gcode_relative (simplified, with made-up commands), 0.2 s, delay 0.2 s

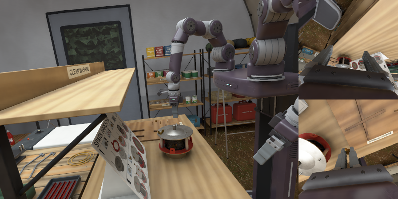R 389 -88 923, 1 -1 -100, -29 -96 1, 13. L 212 437 967, 24 -43 -87, 86 50 -1, 94. Base. Camera 554 886 1271, -2 -97 -23, -99 5 -10

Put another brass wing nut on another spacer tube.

T1 G91 G1 X0.8 Y35.4 Z4.6 A0.1 B0.1 C11.6 S0.1
